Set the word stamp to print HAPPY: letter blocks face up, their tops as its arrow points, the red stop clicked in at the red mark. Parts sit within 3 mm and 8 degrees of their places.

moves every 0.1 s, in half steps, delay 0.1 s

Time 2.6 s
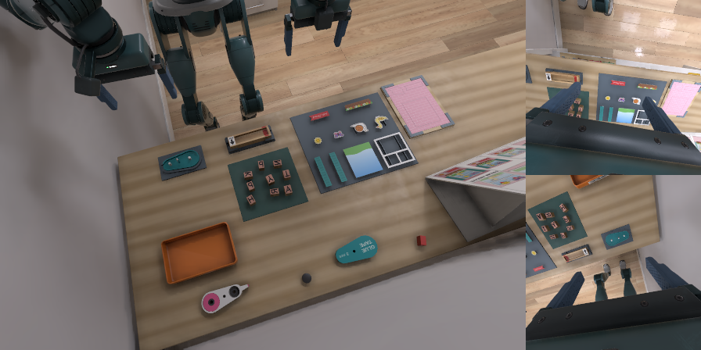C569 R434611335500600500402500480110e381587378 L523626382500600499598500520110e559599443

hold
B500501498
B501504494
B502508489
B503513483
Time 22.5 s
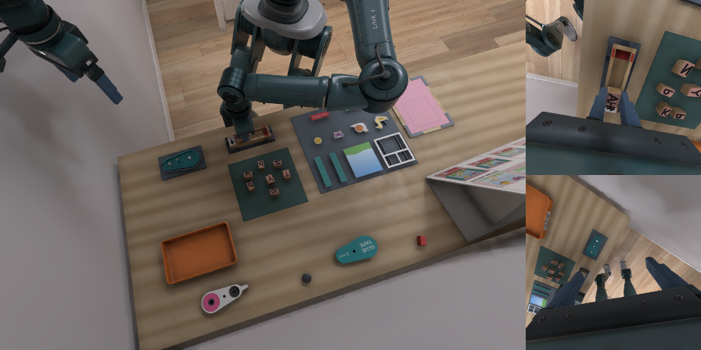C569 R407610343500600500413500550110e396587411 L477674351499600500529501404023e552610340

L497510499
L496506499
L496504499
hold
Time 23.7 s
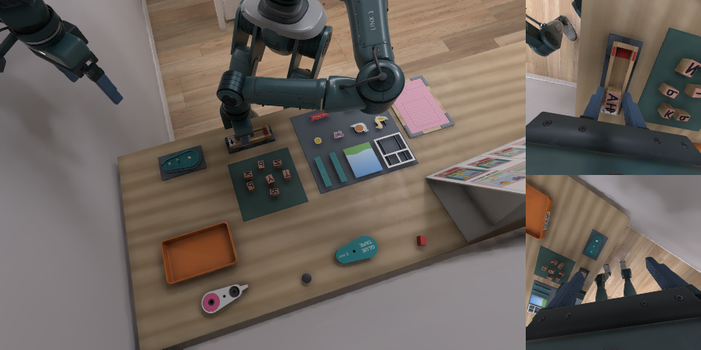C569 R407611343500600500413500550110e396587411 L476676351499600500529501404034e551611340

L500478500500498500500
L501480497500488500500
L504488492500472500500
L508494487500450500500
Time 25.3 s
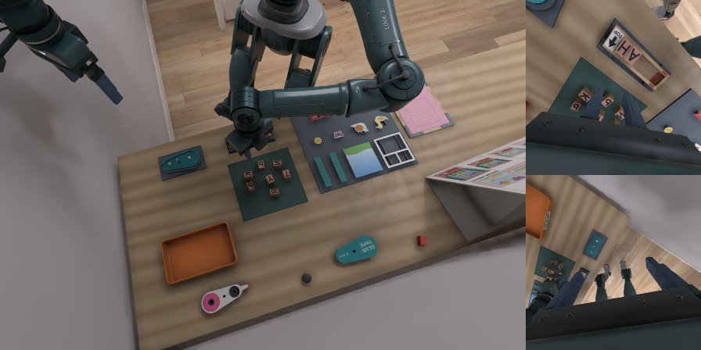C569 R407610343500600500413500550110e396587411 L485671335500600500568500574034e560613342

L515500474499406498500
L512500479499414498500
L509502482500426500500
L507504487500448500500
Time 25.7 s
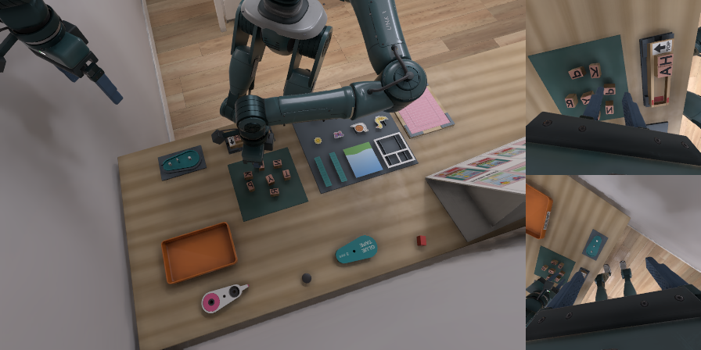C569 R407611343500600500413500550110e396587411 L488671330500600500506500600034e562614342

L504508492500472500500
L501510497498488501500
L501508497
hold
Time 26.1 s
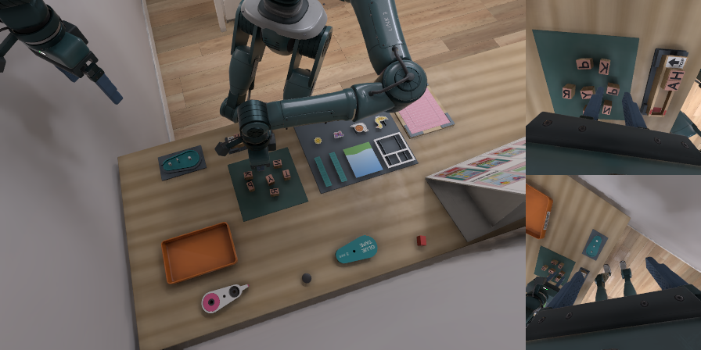C569 R407611343500600500413500550110e396587411 L489673329500600500486500599034e563615343

hold
hold
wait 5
L498506501
L498512501
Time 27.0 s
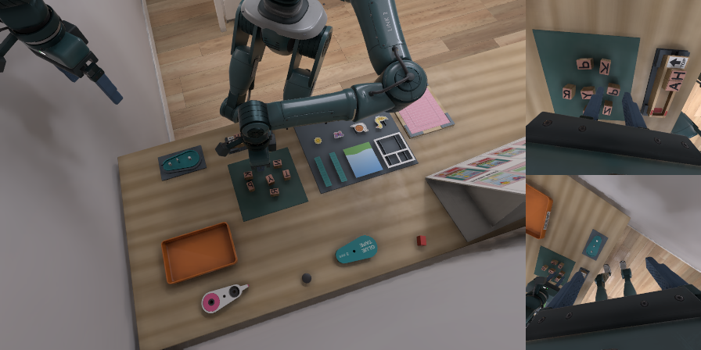C569 R407610343500600500413500550110e396587411 L489673328500600499486500599034e563615343

L501520502
L501526502
L500524500
L500516500
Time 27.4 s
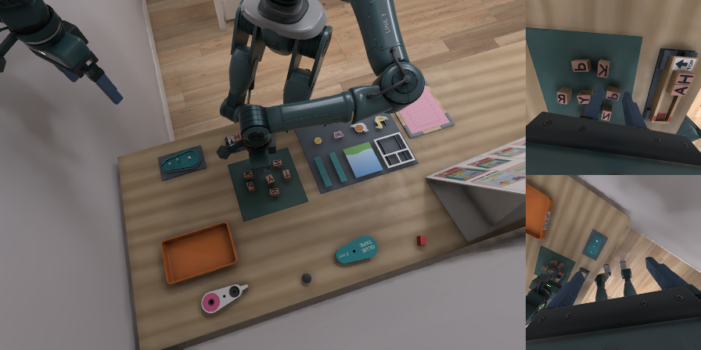C569 R407610343500600500413500550110e396587411 L489677328500600500486500599034e562617344

hold
L500502500
L500500500500500500480
hold
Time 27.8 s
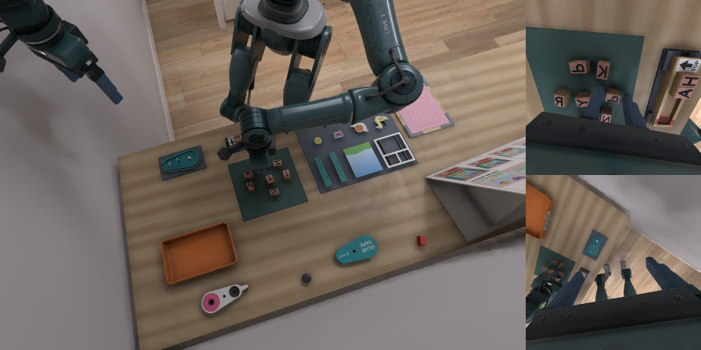C569 R407610343500600500413500550110e396587411 L489679328500600500486500599034e562618344

hold
hold
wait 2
L500494500
L500484500
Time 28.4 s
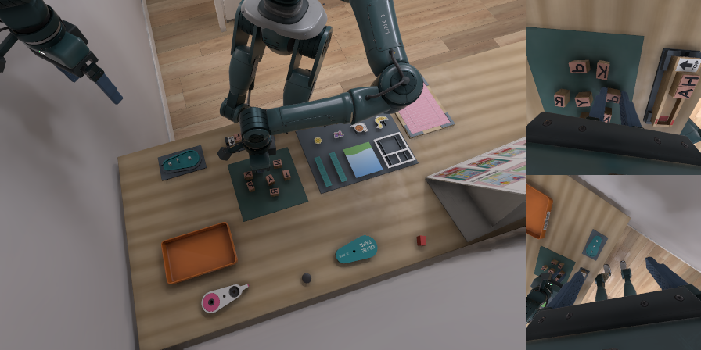C569 R407610343500600500413500550110e396587411 L489679329500600500486500599023e562618344

L500470500
L498460501500506500500
L497458505502520499500
L497464511502538499500
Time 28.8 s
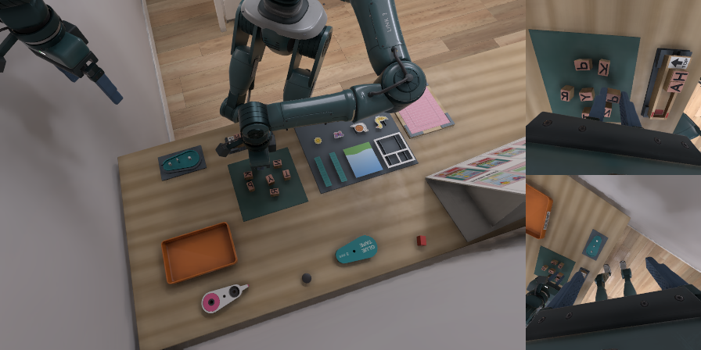C569 R407611343500600500413500550110e396587411 L489675329500600499487501599023e563615343

L495478516500560500500
L495492523500580500500
L493498525500590500500e496484495
L491500526500594500500e494486495
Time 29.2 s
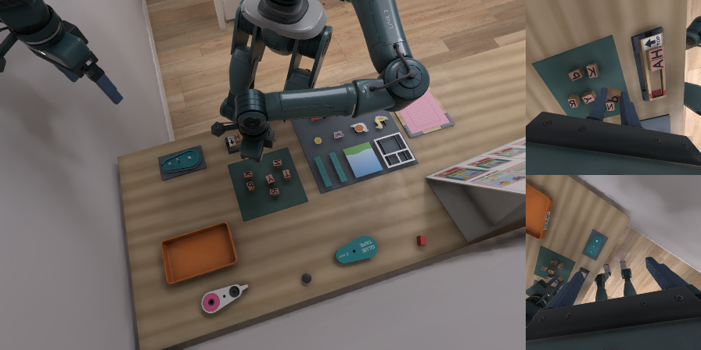C569 R407611343500600500413500550110e396587411 L488668332500600500531500595023e562613342

L491500526502596499500
L492500528503596501500
L494500527503596501500
L493500525500596500500
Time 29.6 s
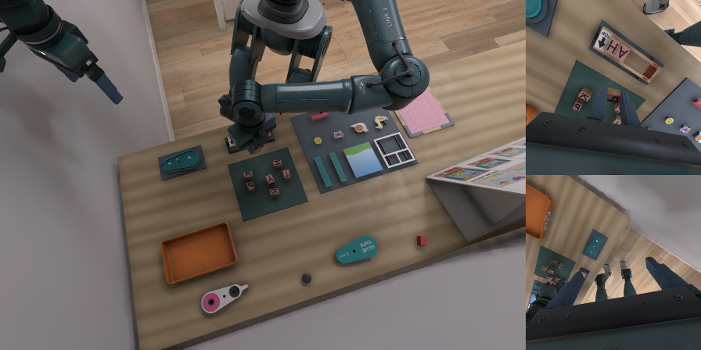C569 R407610343500600500413500550110e396586411 L486668337500600500581500558023e561611341

L491500526500598500500
L492500528500596500500
L494500527500596500500
L494500527500596500500
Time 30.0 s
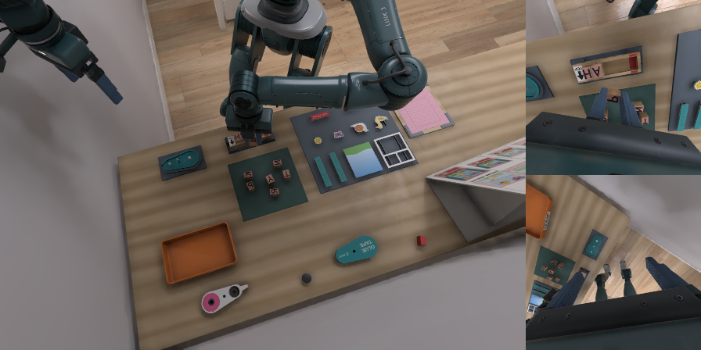C569 R407611343500600500413500550110e396586411 L484668344500600500598500479023e559610341

L493500525503596501500
L493500525503590501500
L492500521500578500500
L495502516500564500500
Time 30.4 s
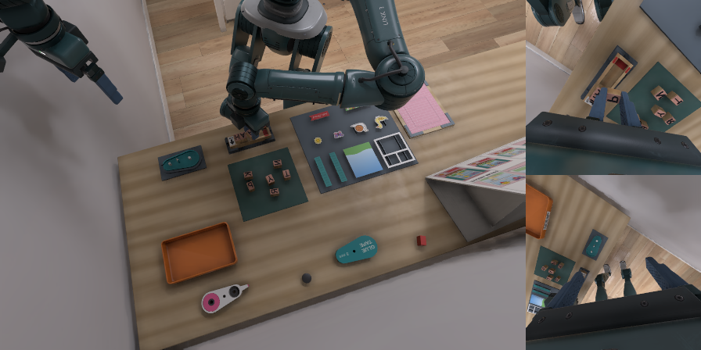C569 R407611343500600500413500550110e396586411 L483668350500600500560501420023e558609340

L497512511500540500500
L500520506500520500500
L501520502
L500516500
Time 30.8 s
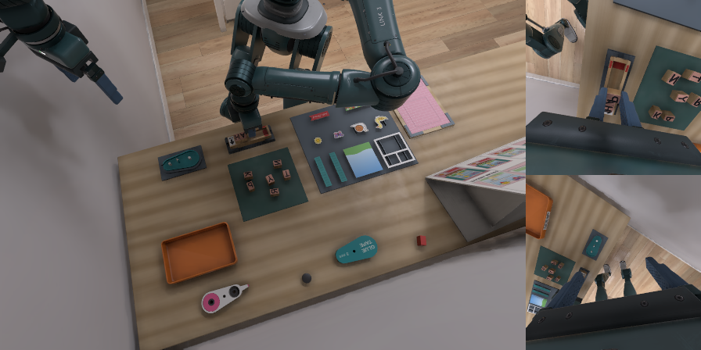C569 R407610343500600500413500550110e396586411 L482670352500600500530500405023e556609340

hold
hold
hold
L500500500
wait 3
L498500501
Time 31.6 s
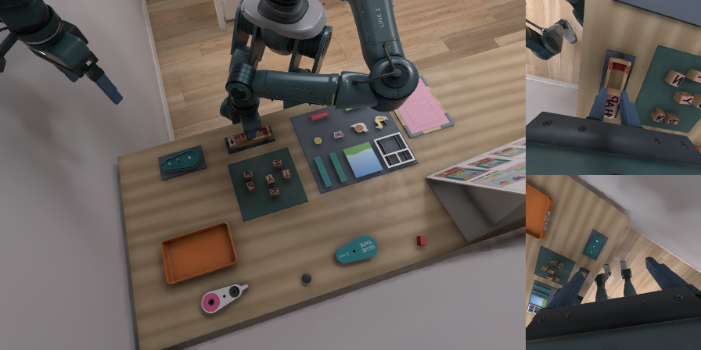C569 R407610343500600500413500550110e396586411 L482673352500600500530500404023e556610340

L497500499499500503500
L497502499
L498506501
L498508501
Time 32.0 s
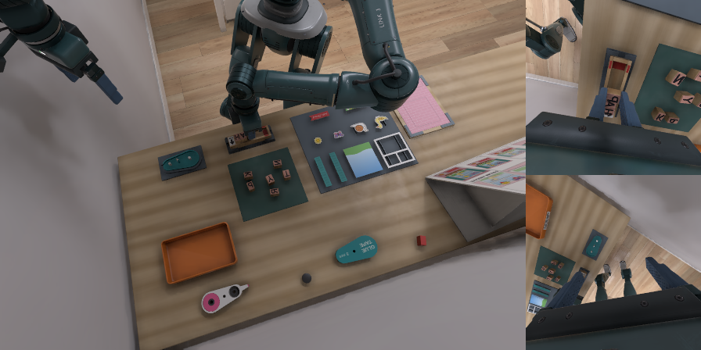C569 R407610343500600500413500550110e396586411 L482673352499600499530500404023e556610340

L500510500
L500512500
L498512501
L496508499
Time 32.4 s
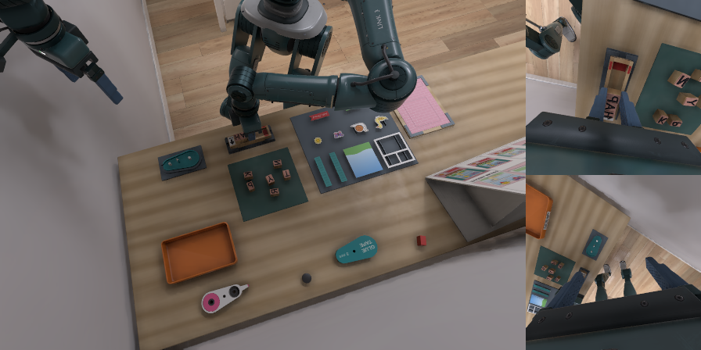C569 R407610343500600500413500550110e396586411 L481675352499600499530500404023e556611341

L495504497
hold
hold
L499502498500500500515
